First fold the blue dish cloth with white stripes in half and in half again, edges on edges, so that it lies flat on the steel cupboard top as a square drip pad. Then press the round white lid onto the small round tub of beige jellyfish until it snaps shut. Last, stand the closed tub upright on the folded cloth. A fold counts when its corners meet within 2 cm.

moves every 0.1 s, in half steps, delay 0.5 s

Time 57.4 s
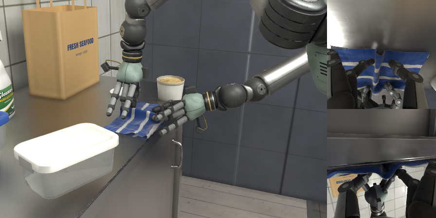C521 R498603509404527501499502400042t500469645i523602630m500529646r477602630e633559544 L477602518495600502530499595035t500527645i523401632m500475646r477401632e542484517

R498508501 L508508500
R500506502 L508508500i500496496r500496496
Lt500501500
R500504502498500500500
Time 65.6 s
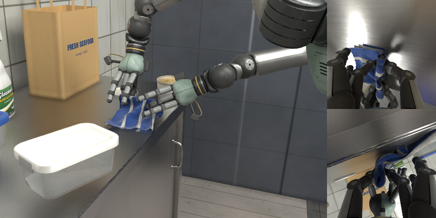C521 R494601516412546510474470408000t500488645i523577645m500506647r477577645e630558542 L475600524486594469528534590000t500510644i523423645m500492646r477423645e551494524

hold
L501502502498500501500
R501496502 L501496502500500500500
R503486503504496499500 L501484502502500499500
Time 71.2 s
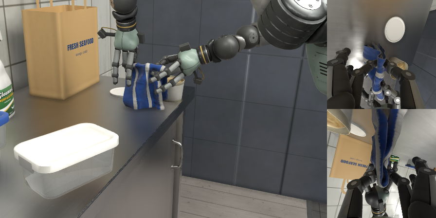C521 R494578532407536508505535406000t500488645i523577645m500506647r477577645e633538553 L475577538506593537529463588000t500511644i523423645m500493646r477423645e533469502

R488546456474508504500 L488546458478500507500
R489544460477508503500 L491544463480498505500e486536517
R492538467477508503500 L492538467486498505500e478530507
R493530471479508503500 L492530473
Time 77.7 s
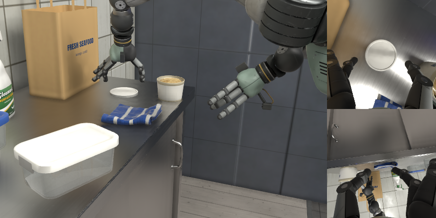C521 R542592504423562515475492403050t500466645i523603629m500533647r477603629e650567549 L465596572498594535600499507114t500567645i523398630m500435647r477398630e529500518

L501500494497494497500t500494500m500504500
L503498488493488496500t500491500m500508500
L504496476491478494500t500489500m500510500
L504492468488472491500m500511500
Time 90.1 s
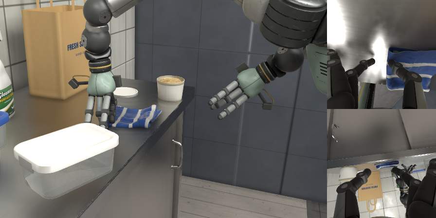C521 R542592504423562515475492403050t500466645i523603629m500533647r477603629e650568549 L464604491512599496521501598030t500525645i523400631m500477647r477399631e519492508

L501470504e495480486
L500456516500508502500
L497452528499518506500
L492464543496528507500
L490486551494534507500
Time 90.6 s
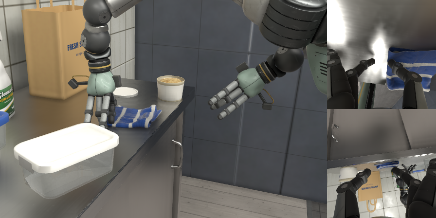C521 R542592504423562515475492403050t500466645i523603629m500533647r477603629e650568549 L464603491512599496521501598030t500525645i523400631m500477647r477399631e519491508

L489500555494536507500
L487504554494536507500
L489506553494534507500
L489504555494534507500
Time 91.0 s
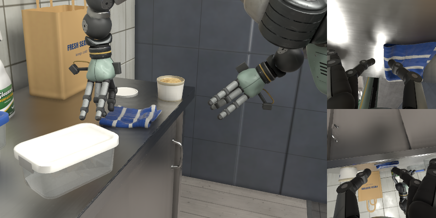C521 R542591504423562515475492403050t500466645i523603629m500533647r477603629e650567549 L462593496508600494533503594030t500525645i523400631m500477647r477399631e525487510

L493504564492536506500
L496508569492532506500
L503508563495520503500e499518506
L509506549498508501500e492506498
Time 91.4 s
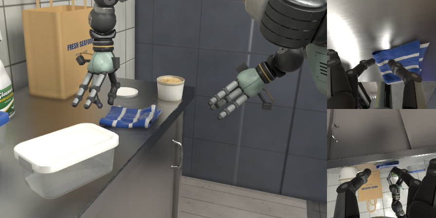C521 R542592504423562515475492403050t500466645i523603629m500533647r477603629e650567549 L459594507500599488557510582030t500525645i523400631m500477647r477399631e530492515

L507504529
hold
hold
hold
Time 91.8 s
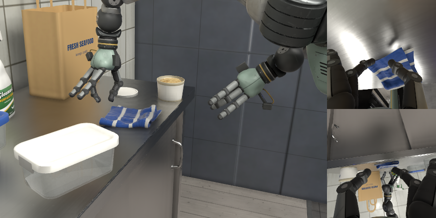C521 R542592504423562515475492403050t500466645i523603629m500533647r477603629e650567549 L458595521494598484573516566030t500525645i523400631m500477647r477399631e533497519

L501506506500502500500
L500516510
L497524512
L497528512
L500530508
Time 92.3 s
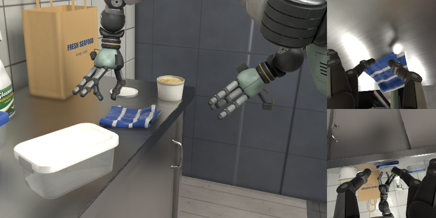C521 R542592504423562515475492403050t500466645i523603629m500533647r477603629e650568549 L459595524493598484573516566030t500525645i523400631m500477647r477399631e534497519

L501528504
L501522502
hold
L501504502
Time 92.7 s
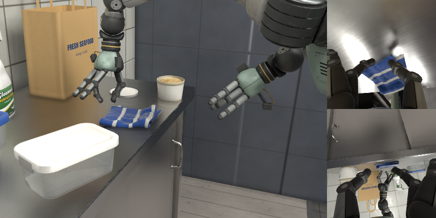C521 R542592504423562515475492403050t500466645i523603629m500533647r477603629e650568549 L458599526493598484574516565030t500525645i523400631m500477647r477399631e532500519

L501504502
hold
hold
hold
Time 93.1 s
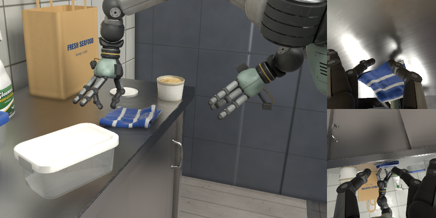C521 R542592504423562515475492403050t500466645i523603629m500533647r477603629e650568549 L458604526493598484574516565030t500525645i523400631m500477647r477399631e531503520

L503502503
L507502506
L511504507
L512502509
L512502509
L512502509
L512502509t500502501
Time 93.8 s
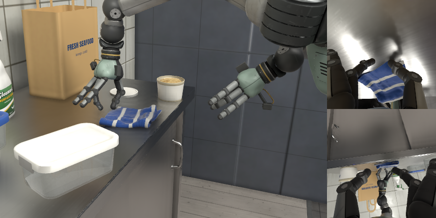C521 R542592504423562515475492403050t500466645i523603629m500533647r477603629e650568549 L458604526493598484574516565029t500524645i523400631m500477647r477399631e532503520

L510502509
L509502506
L505504503t500502500
hold
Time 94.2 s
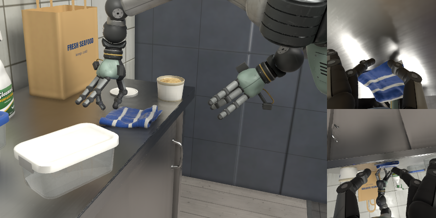C521 R542592504423562515475492403050t500466645i523603629m500533647r477603629e650568549 L460604528493598484574516565029t500524645i523400631m500477647r477399631e534502521

Lt500503500
Lt500503501
hold
L501496502
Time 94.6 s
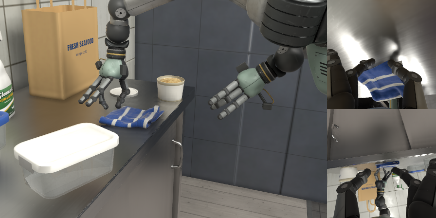C521 R542592504423562515475492403050t500466645i523603629m500533647r477603629e650568549 L462604529493598484574516565029t500524645i523400631m500477647r477399631e535502521

L501484502
L497472503497500497500t500501500
L491462502490500491500t500499500
L487464501486500488500
L485472503488498489500
L489486503492498492500
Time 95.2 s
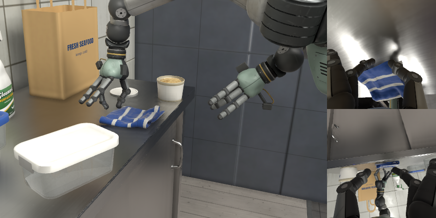C521 R542592504423562515475492403050t500466645i523603629m500533647r477603629e650568549 L462603529493598484574516565031t500526645i523400631m500477647r477399631e535501521

L495494503
hold
hold
hold
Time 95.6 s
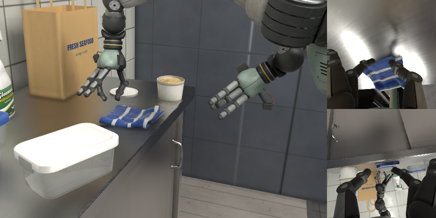C521 R542592504423562515475492403050t500466645i523603629m500533647r477603629e650568549 L460596529499597477575516564031t500526645i523400631m500477647r477399631e527499516

hold
Le486492488
Le485480484
L504500501e486476482
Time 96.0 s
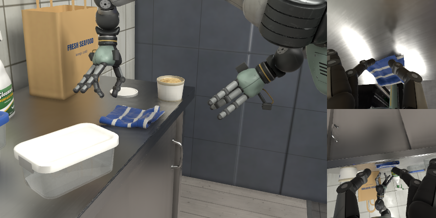C521 R542592504423562515475492403050t500466645i523603629m500533647r477603629e650568549 L459594529502597475575515564030t500525645i523400631m500477647r477399631e524499514

Le484478480
Le486480482
L501502502e481474477
L506502501e486478480
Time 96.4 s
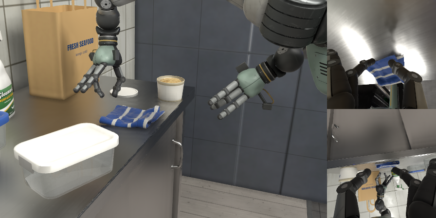C521 R542592504423562515475492403050t500466645i523603629m500533647r477603629e650568549 L459594529502597475575515564030t500525645i523400631m500477647r477399631e524496513

L519502496500500502500e509486498
L537498491502502507500
L561496486504502509500
L579494480505502512500
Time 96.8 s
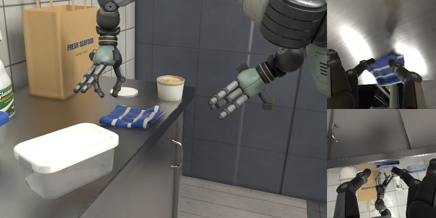C521 R542592504423562515475492403050t500466645i523603629m500533647r477603629e650568549 L459594529502597475575515565030t500525645i523400631m500477647r477399631e523490510

L585494473507502514500
L587494472506502516500
L585494473505502514500e593472506
L579496478503502511500e579478499
